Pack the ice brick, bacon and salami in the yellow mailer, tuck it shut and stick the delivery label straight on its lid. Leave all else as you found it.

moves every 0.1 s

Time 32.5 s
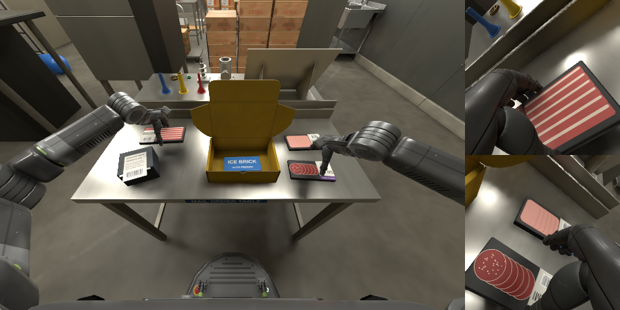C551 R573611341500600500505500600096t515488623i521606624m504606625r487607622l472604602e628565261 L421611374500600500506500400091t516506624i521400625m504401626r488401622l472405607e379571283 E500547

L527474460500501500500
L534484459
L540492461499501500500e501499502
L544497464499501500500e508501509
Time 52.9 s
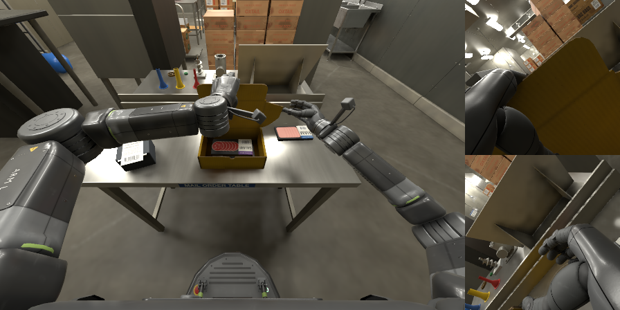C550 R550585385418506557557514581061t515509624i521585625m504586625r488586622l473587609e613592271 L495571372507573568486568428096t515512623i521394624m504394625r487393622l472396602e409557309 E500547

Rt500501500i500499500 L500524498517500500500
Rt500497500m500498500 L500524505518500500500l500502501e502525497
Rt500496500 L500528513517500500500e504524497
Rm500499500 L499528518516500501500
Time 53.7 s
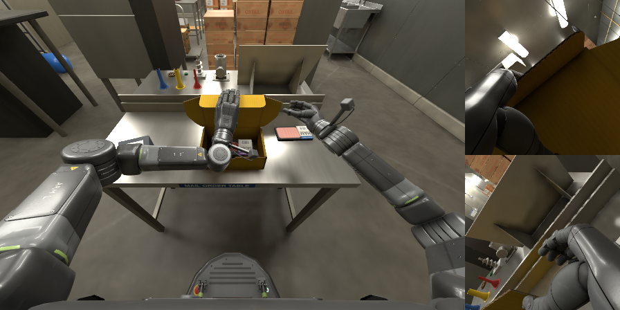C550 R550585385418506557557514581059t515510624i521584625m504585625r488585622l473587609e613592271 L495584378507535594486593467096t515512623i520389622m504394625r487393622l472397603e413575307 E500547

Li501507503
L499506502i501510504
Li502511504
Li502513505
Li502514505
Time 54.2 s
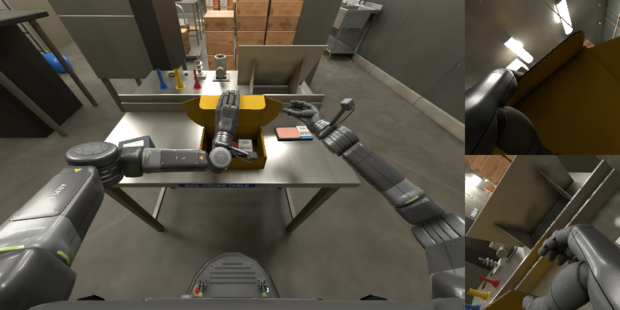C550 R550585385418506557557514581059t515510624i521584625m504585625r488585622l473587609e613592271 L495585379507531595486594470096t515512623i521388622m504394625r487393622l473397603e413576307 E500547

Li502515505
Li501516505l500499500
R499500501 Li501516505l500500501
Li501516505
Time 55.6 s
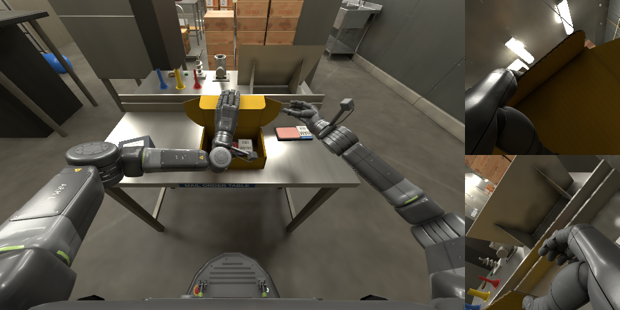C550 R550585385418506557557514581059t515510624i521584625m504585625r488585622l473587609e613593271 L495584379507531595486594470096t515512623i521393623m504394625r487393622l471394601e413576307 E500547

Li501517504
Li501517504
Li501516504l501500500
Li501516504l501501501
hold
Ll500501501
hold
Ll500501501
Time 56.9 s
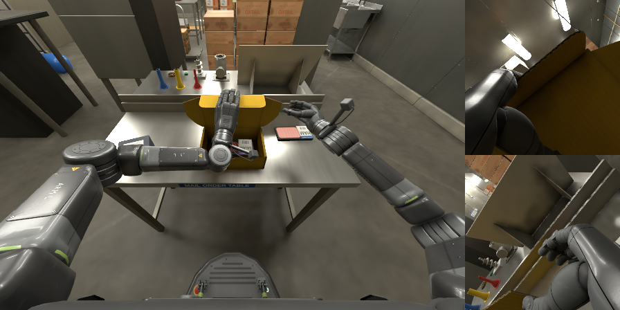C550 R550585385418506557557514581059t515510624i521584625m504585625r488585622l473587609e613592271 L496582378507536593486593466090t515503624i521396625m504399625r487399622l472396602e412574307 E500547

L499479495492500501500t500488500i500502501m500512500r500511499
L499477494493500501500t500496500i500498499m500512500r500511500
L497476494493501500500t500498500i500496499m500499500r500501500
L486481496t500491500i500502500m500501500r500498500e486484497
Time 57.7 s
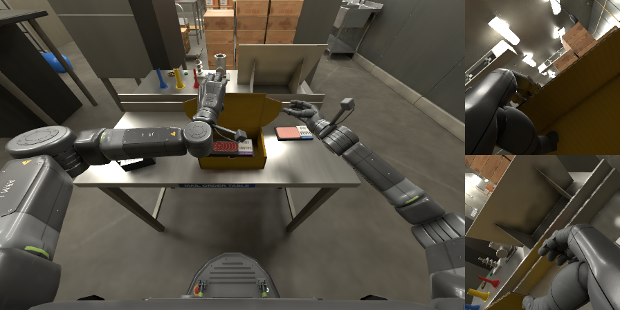C551 R550585385418506557557514581059t515510624i521584625m504585625r488585622l473587609e613592271 L484567375509548587489587453053t516479624i521407627m504414625r487411622l472396603e399562303 E500547

L475484504495501485500i500506499r500505500l500508504
L478492506494501483500i500510499l500509504
L479498507494501482500t500496500i500498500l501511504
L479502506494501481500t500501500i500501500l500499500e485506488
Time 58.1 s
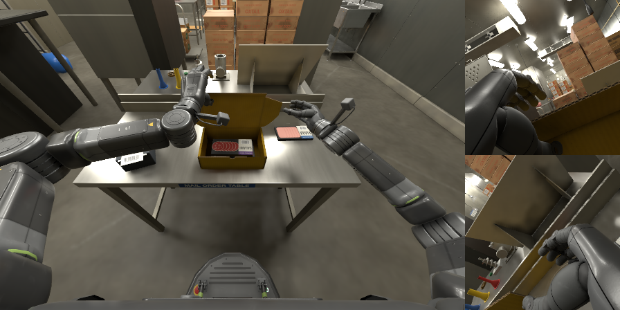C550 R550585385418506557557514581059t515510624i521584625m504585625r488585622l473587609e613592271 L475564377522551583508584446061t515490624i521413625m504416625r487415622l472408608e391563298 E500547

L480504506494501482500t500501500i500503500l500505501
L481504505494501482500i500505500
L483505505493502482500
L483507504493502482500l501503500
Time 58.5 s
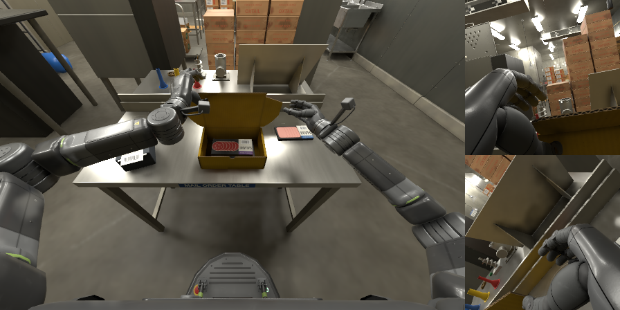C551 R550585384418506557557514581059t515510624i521584625m504585625r488585622l473587609e614592271 L468566380537551578528574438060t515491624i521415625m504416625r487415622l473416611e386566292 E500547

L484507504494501482500l500497499
L484508504494501482500e491506489
L484507504494501482500l499495498
L484507503493501482500
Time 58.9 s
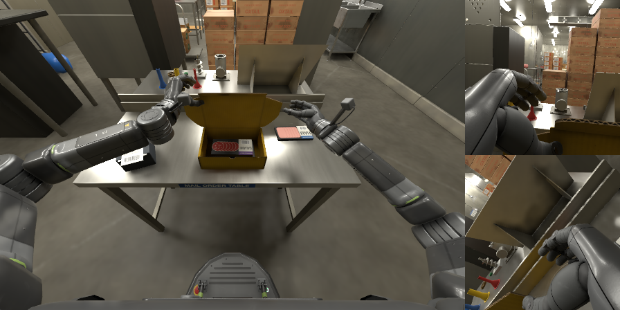C550 R550585385418506557557514581059t515510624i521584625m504585625r488585622l473587609e614592271 L462569382551546572544558432060t515491624i521415625m504416625r487415622l474416611e382569288 E500547

L484508502493501483500
L484508502494501483500
L484509502494501482500
L485509502494501482500
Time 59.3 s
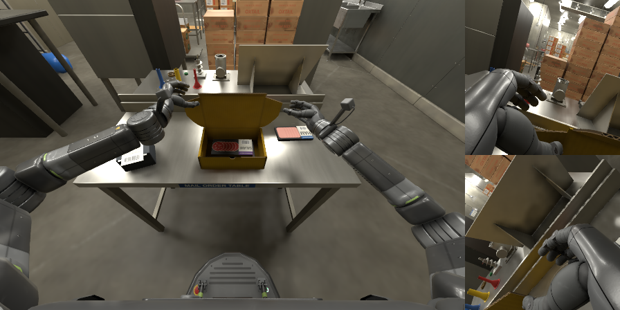C550 R550585385418506557557514581059t515510624i521584625m504585625r488585622l473587609e614592271 L456573383563538568555539426060t515491624i521415625m504416625r487415622l474417611e379573283 E500547

L484509502494501482500e493505489
L484509501494501482500
L484510501493501482500
L483511500493501482500
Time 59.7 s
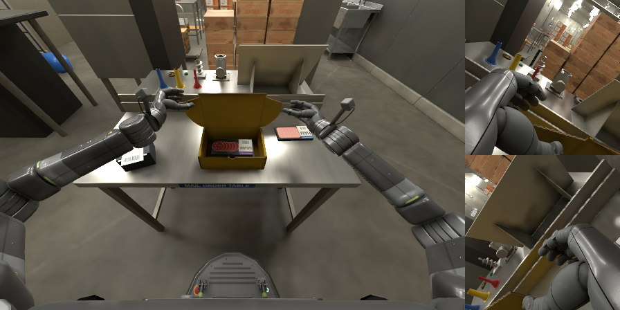C550 R550585385418507557557514581059t515510624i521584625m504585625r488585622l473587609e614592271 L450577383573526564562516423060t515491624i521415625m504416625r487415622l474417611e376576278 E500547

L482511500494501483500e496514487
L481512500494501482500e497518485
L480513500494501483500e498518485
L480513499495501486500e498514485
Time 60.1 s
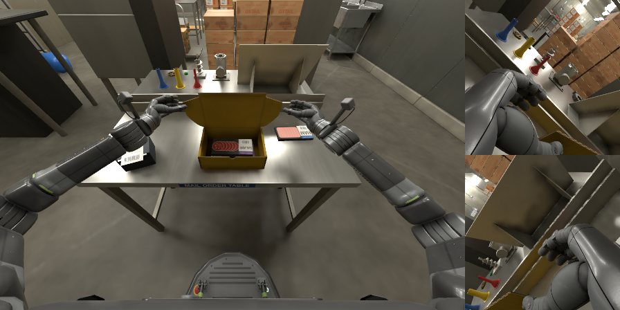C551 R550585385418507557557514581059t515510624i521584625m504585625r488585622l473587609e614592271 L442581384579512561562494421060t515491624i521415625m504416625r487415622l474417611e375582272 E500547

L482512498497501490500e498512487
L488507499e499507492
L495502499499500498500e500503497
L500498499
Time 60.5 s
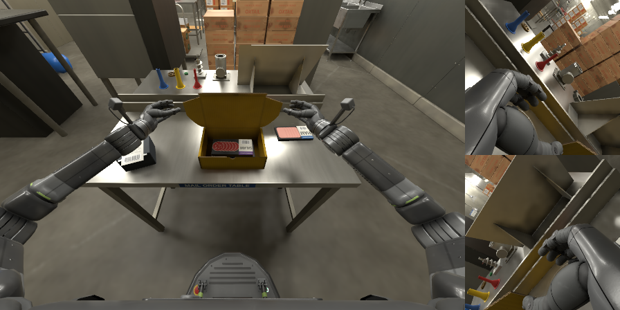C550 R550585385418507557557514581059t515510624i521584625m504585625r488585622l473587609e614592271 L437585384580506560560486421060t515491624i521415625m504416625r487415622l474417611e374585269 E500547

hold
hold
hold
hold
L502498499
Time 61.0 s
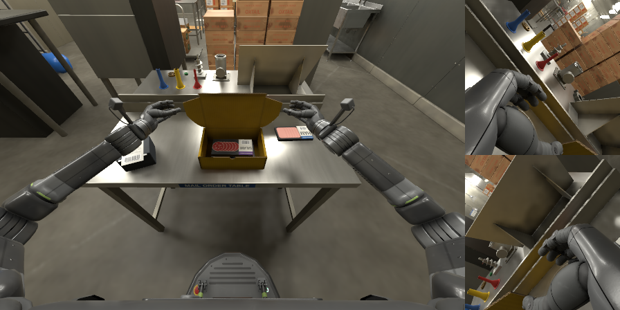C550 R550585385418507557557514581059t515510624i521584625m504585625r488585622l473587609e614592271 L437585383580506560560485421060t515491624i521415625m504416625r487415622l474417611e374585269 E500547

hold
hold
hold
R495499499500502500500 L505499498501499500500
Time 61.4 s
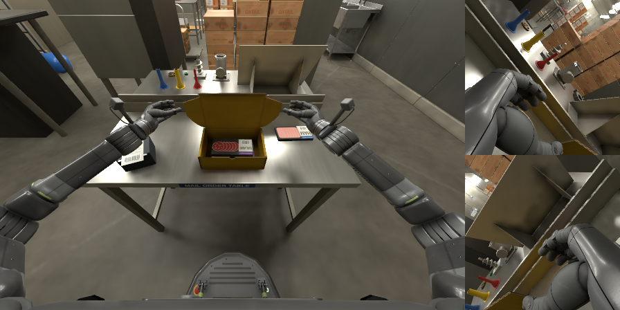C550 R550585385418507557558514581059t515510624i521584625m504585625r488585622l473587609e614592271 L438585383580506560560485421060t515491624i521415625m504416625r487415622l474417611e374585269 E500547

R487499499501503501500 L512499499501498500500
R472499500502504501500e478522510 L528499499502497500500e522529509
R459499500502504501500 L542499500502496500500e536542513
R455498500502505500500 L545500500502495499500
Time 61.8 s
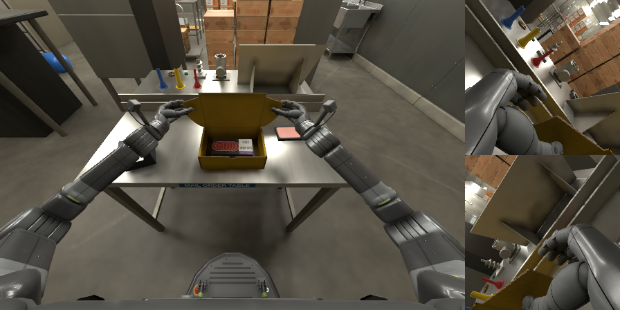C550 R537585385421504562562513578059t515510624i521584625m504585625r488585622l473587609e605600274 L451585384577505564564487424060t515491624i521415625m504416625r487415622l474417611e383596272 E500547

R461499499502506500500 L539498500503494499500
R472499498502510501500 L528499498502490499500
R482499496501515502500 L518499496501485498500
R487499493500517503500 L515499492500483497500l499497499e538524503
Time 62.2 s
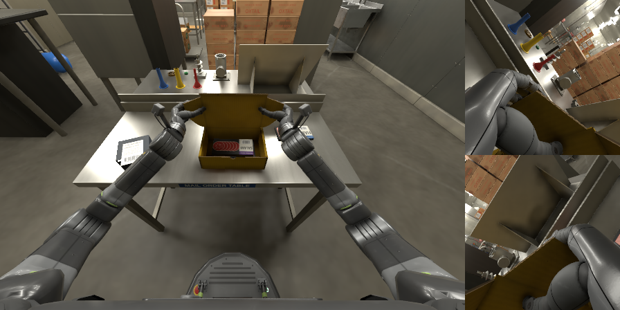C551 R528585385433503574574512566060t515510624i521584625m504585625r488585622l473590608e588612277 L460585384565503576575487436060t515491624i521415625m504416625r487415622l473414610e399608276 E500547

R485499489501516503500l500498501 L516499488500484497500l498498499e537521502
R481500485501513503500l499497501 L520499485501488497500l498499498e534518501
R478500484500509503500 L523499484500492497500l499504500e530515500
R483498488498504502500l499495502 L516499488499496498500l498500499e518507502
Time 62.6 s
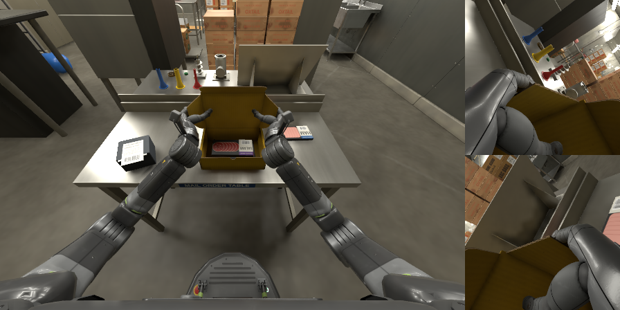C550 R522586380446501584584514553060t515510624i521584625m504585625r488585622l472590608e574620276 L466585379553501585584485448060t515491624i521415625m504416625r487415622l473413609e411616277 E500547

R492497495496499502500 L507498494496501498500l499500499
R506491504493492502500l500495502 L493492504493507498500l499501499
R518485511491487502500l501495501e536476515 L481485510491512498500l499502499
R522482512490486501500l502497501e542470515 L478483511490514499500
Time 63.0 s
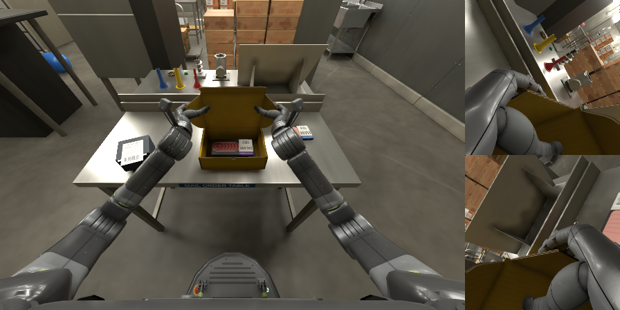C551 R525582382437509577576522561060t515510624i521584625m504585625r488585622l472584610e579616279 L462582381562508578578478441060t515491624i521415625m504416625r487415622l471413607e407611278 E500547

R520485509490486501500e538469513 L481485509490514499500l500501500
R516487507490487501500l501499500e533471510 L484487507490513499500l501501501
R515490507490487501500l500502499 L485489507490513499500l501501502
R513490506490487501500 L487490507490513499500l501502502
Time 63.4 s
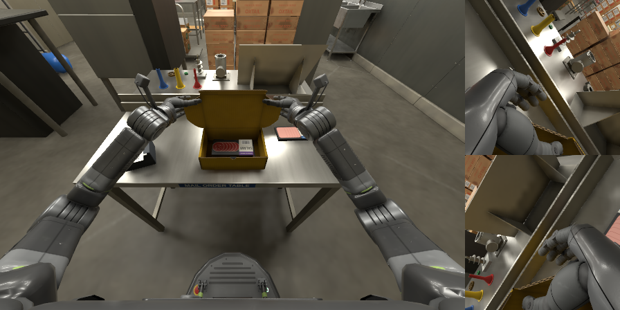C550 R531578385423518562564532570060t515510624i521584625m504585625r488585622l473585610e592603284 L456578384575517563565468431060t515491624i521415625m504416625r487415622l472414609e394599282 E500547

R512492506490487501500 L488492506490513499500l501501501
R509493505490487502500 L491493504490514499500l500499500
R507494503491487502500 L493494503491513499500l500498500
L496496502494508499500
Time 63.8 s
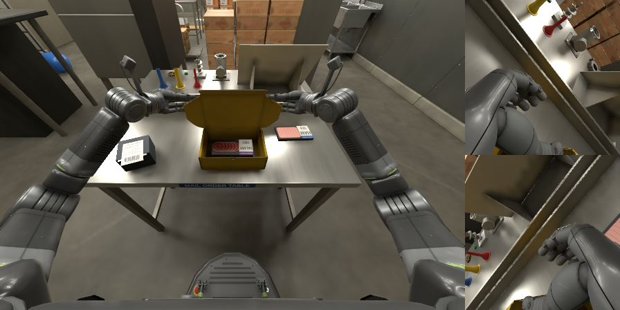C551 R535576386413523544550543575060t515509624i521584625m504585625r488585622l472587609e599594287 L453575385586523546551457426061t515491624i521415625m504416625r487415622l472413609e387588283 E500547

R501498499498497500500
hold
R500498499 L500498498
hold
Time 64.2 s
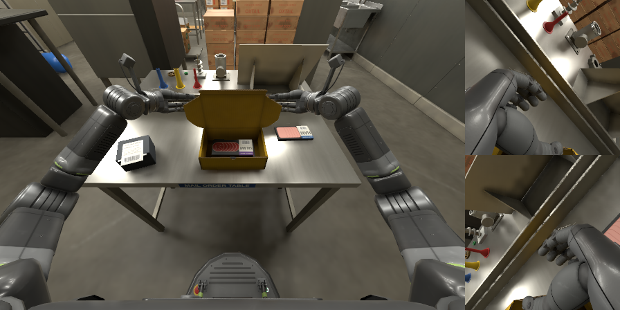C551 R535576386413523543549544575060t515509624i521584625m504585625r488585622l472587609e600593287 L453575385586523545551456426061t515491624i521415625m504416625r487415622l472413609e387587284 E500547

hold
hold
R500499498
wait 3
Rt505502501i500504500
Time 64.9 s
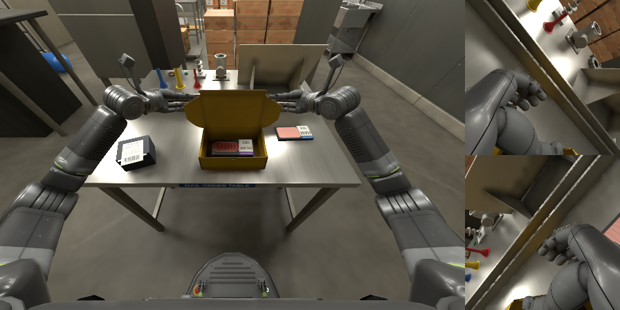C551 R535576386413523543549544575060t515509624i521584625m504585625r488585622l472587609e600593287 L453575385586523545551456426061t515491624i521415625m504416625r487415622l472413609e387587284 E500547

Rt529517499i501519497m500511502r500504500l500501500
Rt550541487i503539488m500536498r499514499l498506498
Rt549562469i505547477m500550490r497535493l494517493
Rt520571456i504537476m500547482r495551479l490529482
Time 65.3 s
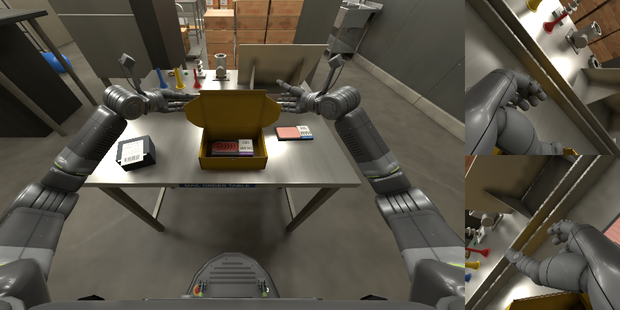C551 R535576386413523543549544575055t572558606i525629610m504628621r486611619l468599605e600593287 L453575385586523545551456426061t515491624i521415625m504416625r487415622l472413609e387587284 E500547

Rt490557461m500529484r496542478l490528479
Rt484533477i501509491m500513490
Rt492511491m500509491r499508493
Rt494504499l499503497
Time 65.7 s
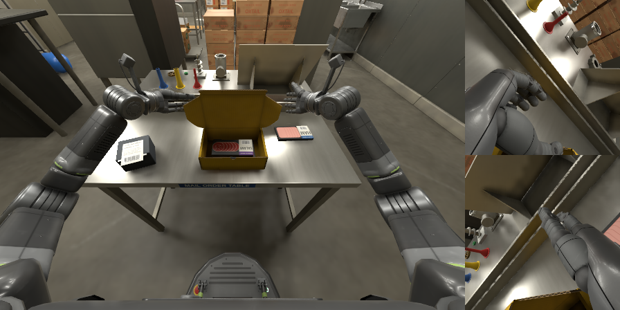C551 R535576386413523543549544575030t560602574i526643597m504650605r482645598l460622586e600593287 L453575385586523545551456426061t515491624i521415625m504416625r487415622l472413609e387587284 E500547

Lt505497501i500497500m500499500
Rt497501501r500501498 Lt530481499i501484498m500488502r500495500l500499500
Rt501499500 Lt551458486i503463489m500464498r499485499l498494498
Rt502500499 Lt549437468i505453478m500450490r497464493l494484493
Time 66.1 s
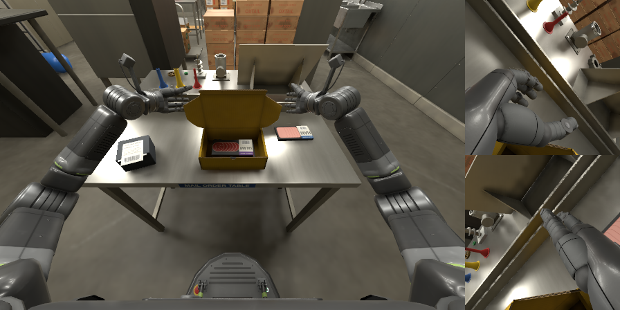C551 R535576386413523543549544575030t557603575i526643597m504653602r482644599l460623585e600593287 L453575385586523545551456426059t557464619i523389620m504391626r487405622l471409608e387587284 E500547

Rt499501499r500501498 Lt519429455i504460475m500453482r496449479l490471482
Lt489443461m500472484r496459478l490472479
Lt485469479i501491491
Lt492489491m500490491r499493493
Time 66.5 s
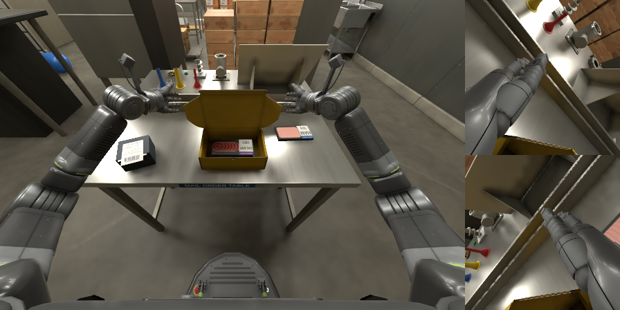C551 R535576386413523543549544575029t556604574i526643597m504653602r483642601l460623585e600593287 L453575385586523545551456426028t560399575i526358598m504353609r483357600l461379587e387587284 E500547

Rr500503497 Lt494496499r500497497l499497497
Ri499498503 Lt495498500i500499499
Ri498498502 Lm500498498
Ri497495505 Lm500498498
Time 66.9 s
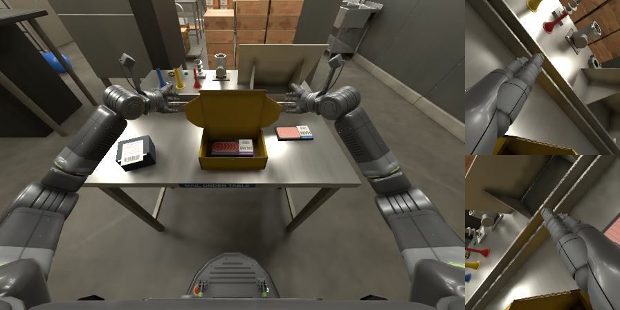C551 R535576386413523543549544575028t556604574i525641599m504653602r483645598l460623585e600593287 L453575385586523545551456426030t555396575i526356597m504346602r483355597l460377585e387587284 E500547

Ri498495505
Ri499495505
Ri500496504
Ri500495504 Lm500501501
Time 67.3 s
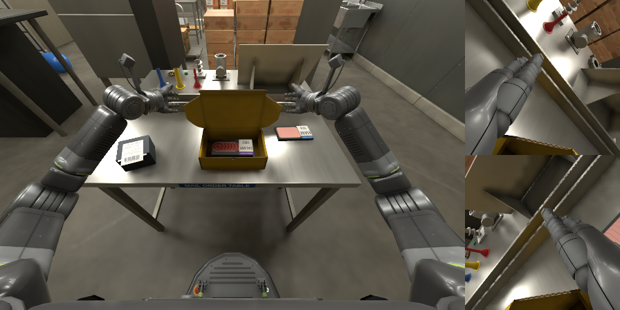C551 R535576386413523543549544575025t556604574i524635605m504653602r483645598l460623585e600593287 L453575385586523545551456426031t555396575i526356597m504345600r483355597l460377585e387587284 E500547

Ri500495504
Ri499496504 Lm500501501
Ri499497503
Ri499496503
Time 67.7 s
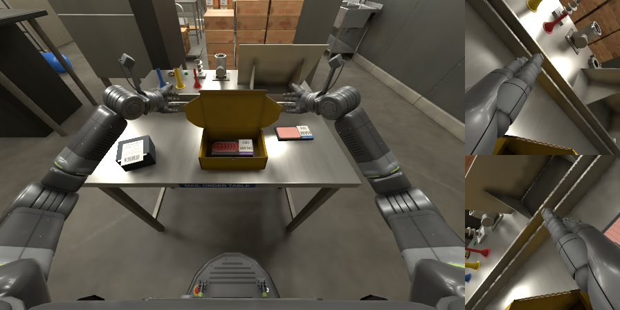C551 R535576386413523543549544575022t556604574i523630609m504653602r483645598l460623585e600593287 L453575385586523545551456426030t555396575i526356597m504346602r483355597l460377585e387587284 E500547

Ri500494504
hold
Ri500496503 Li500502503
Ri500496503 Li498502502
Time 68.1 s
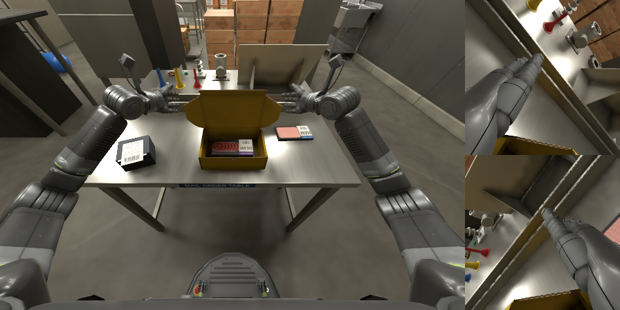C551 R535576386413523543549544575019t556604574i523624614m504653602r483645598l460623585e600593287 L453575385586523545551456426030t555396575i526357598m504346602r483355597l460377585e387587284 E500547

Ri500496503 Li497502502
Ri500495503 Li498505505
Ri499495503 Li499505505
Ri499495503 Li499505505
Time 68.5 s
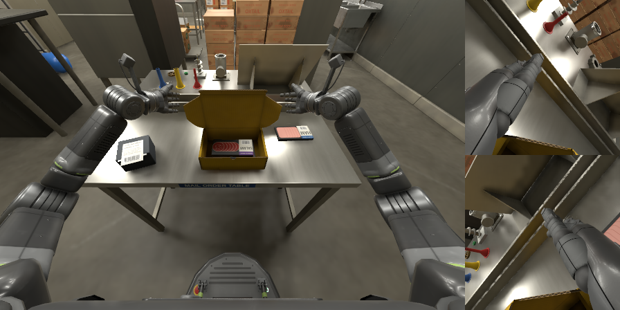C551 R535576386413523543549544575016t556604574i522618617m504653602r483645598l460623585e600593287 L453575385586523545551456426027t555396575i524363603m504346602r483355597l460377585e387587284 E500547

Ri499495503 Li499506505
Ri500494503 Li499506505
Ri500493503 Li500505504
Ri500493503 Li500504504
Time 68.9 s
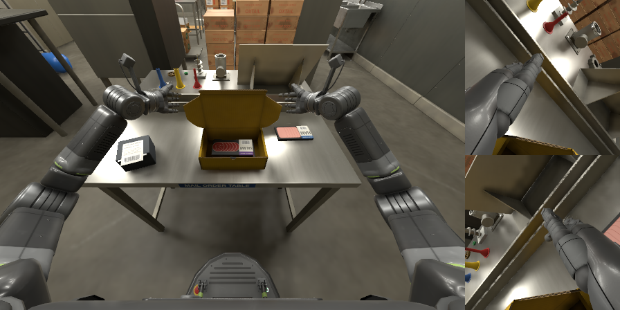C551 R535576386413523543549544575013t556604574i522611621m504653602r483645598l460623585e600593287 L453575385586523545551456426024t555396575i523369609m504346602r483355597l460377585e387587284 E500547

Ri500494502 Li500504503
Ri500494502 Li500505504
Ri500495502 Li500506504
Ri499496502 Li500505503
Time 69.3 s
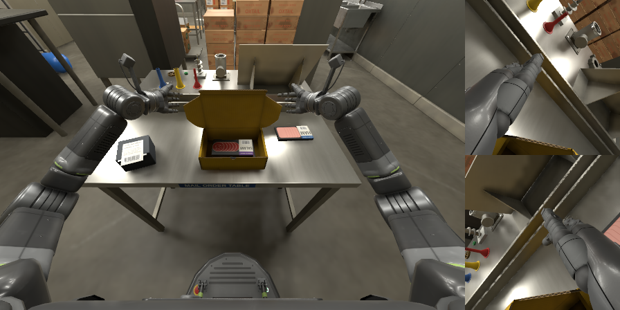C551 R535576386413523543549544575009t556604574i522604624m504653602r483645598l460623585e600593287 L453575385586523545551456426020t555396575i523375614m504346602r483355597l460377585e387587284 E500547

R498498498i499495502 L502499499i499506503
R495498497i500495501 L506499498i499505503
R486499495499500500500i500497501 L516499495499500500500
R475500493498500500500 L527499492498500500500i500503502
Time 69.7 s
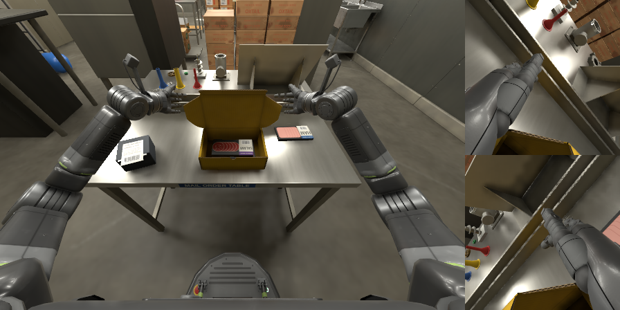C551 R531576385413524543549544575007t556604574i521599626m504653602r483645598l460623585e599593288 L457576384586524545551456426018t555396575i522381617m504346602r483355597l460377585e388588285 E500547

R470500492497500500500 L532500491497500500500i500504502e514501512
R473500492496500500500 L528501492495500500500i500504502
R478501493494501501500i500501500e489497510 L522500493494499499500i500504502
R478501494494502501500 L521500494494498499500i500504502
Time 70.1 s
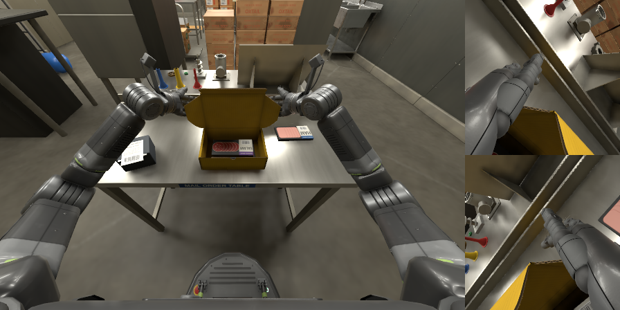C550 R520576382413526542550550571007t556604574i521600626m504653602r483645598l460623585e593594292 L468576382586526544551450430015t555396575i522386619m504346602r483355597l460377585e394588290 E500547

R478500495494504501500i500501499 L522500494494496499500i500504502
R477501495493507502500i500502499 L524502495494493498500i500504502
R479502495494511504500i500501500 L523503495494489496500i500504502
R482503493495514506500i500496501 L519503494495486494500i500504502
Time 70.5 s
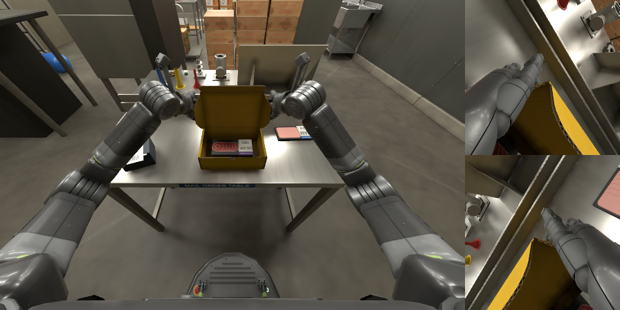C550 R513577381418528551557557560010t556604574i522605624m504653602r483645598l460623585e585594297 L476577380581528552558443442013t555396575i522390622m504346602r483355597l460377585e401589294 E500547

R485507489496514507500i498493502 L513505490497486493500i500505502
R489512484499510508500 L507511484499489492500i499506502
R492515480502506509500i498496501 L504515480502494492500i498504501e498520485
R495516477504501508500i498498500 L503516477504499492500i499500500e493524479
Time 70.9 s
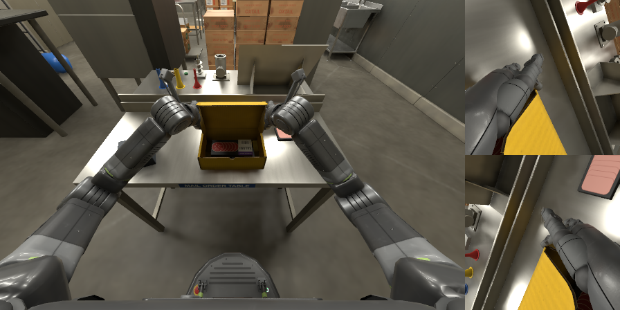C550 R510582375423520561558563552007t556604574i522599626m504653602r483645598l460624585e581601294 L478582375576520562559438449011t555396575i521395623m504346602r483355597l461375584e404596293 E500547

R496515478505496505500i498500500l500499501e513517477 L503515478505504495500e494526476
R497516480505492501500i498501500 L502515480505508499500i499500500l498502502e493522476
R497515482504490497500 L502514483505510502500
R497514485503488495500 L501513486503512505500t501500500
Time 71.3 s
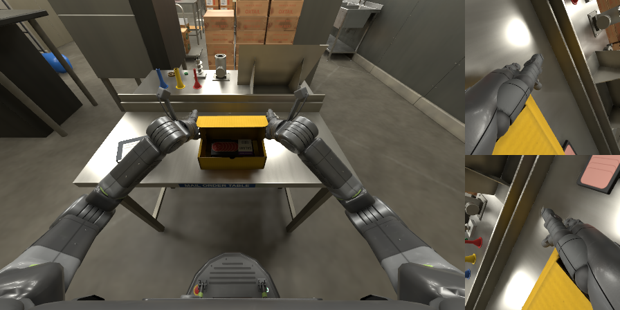C550 R510587368417518554553557563008t556604574i521602625m504653602r483645598l461624584e588605286 L479587367582517555553442438011t555396575i521394623m504346602r483355597l461376584e401603284 E500547

R498512488502487493500i499499500 L500511489503512507500i499500500
R499510491502487492500i499500500 L499508491503512508500i500505501
R500507493502490494500i499501499l499499501 L499506493502510507500t499500500l500501501
Ri499498500l499500500
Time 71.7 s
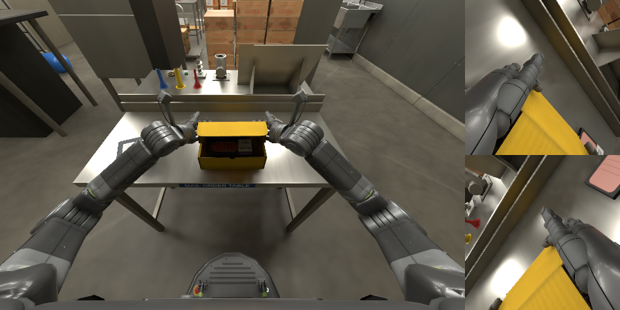C550 R510590364412524541548550572008t556604574i521601625m504653602r483645598l460623586e594603283 L479591364587525543549450429009t556396575i521399624m504346602r483355597l460377585e395601281 E500547

hold
Li499502501
Li499503501
R500501499500499500500i502522491 Li499503501
R502502497501494496500i508551462 Li499503501
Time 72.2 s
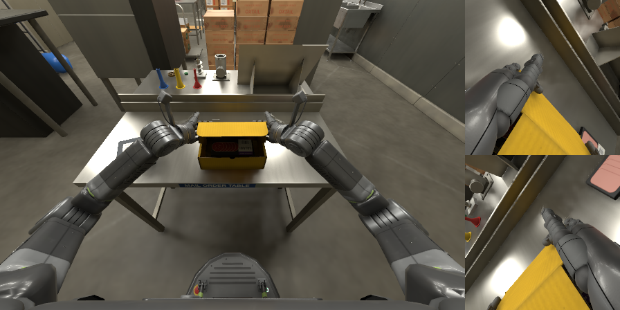C550 R510591364412525540547549573013t556604574i522612621m504653602r483645598l460623585e595603283 L479591364587525543549450429008t555396575i520401625m504346602r483355597l460377585e394600281 E500547

R505502495502489492500i508548460 Li499503501
R507501494504487490500i505524477
R506501493504487489500i500501498
R504501494504487489500i498495508 Li500502500
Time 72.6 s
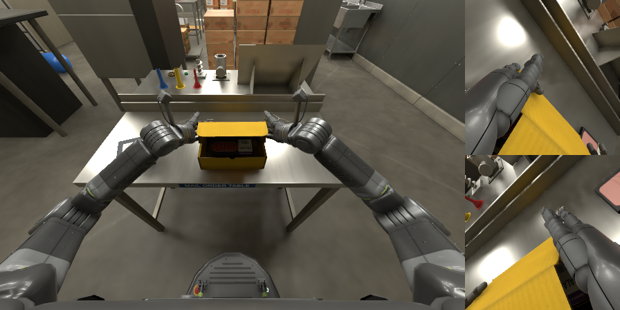C550 R512593361410537525539539583030t556604574i528647593m504653602r483645598l460623585e601597282 L479591364587525543549450429007t555396575i520403625m504346602r483355597l460377585e394600281 E500547

R504501495504487489500e513482502
R504501496504486490500i499498503
R503501496503486489500i500499501
R502501497503487489500
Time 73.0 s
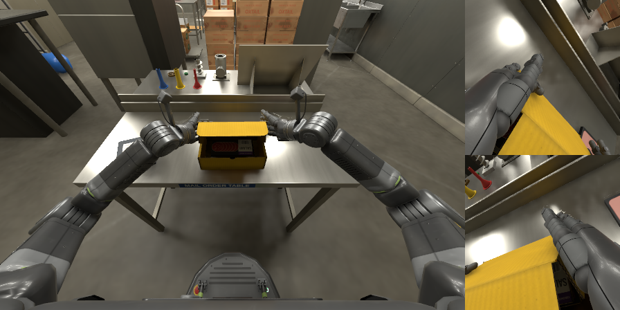C550 R513594359414549510527529592029t556604574i527644597m504653602r483645598l460623585e605591284 L479591364587525543549450429006t555396575i520404625m504346602r483355597l460377585e394600281 E500547

R502501498504487489500
R502501499504487489500
R501501499503486490500
R500501500503485490500
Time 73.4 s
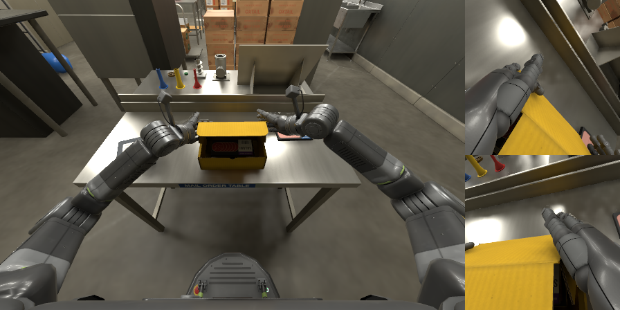C550 R514596359421561496512522597029t556604574i527644596m504653602r483645598l460623585e606586286 L479591364587525543549450429006t555396575i520404625m504346602r483355597l460377585e394600281 E500547

R500501500503485490500
R500500500502485490500
R500501500502485489500
R499501501503485489500
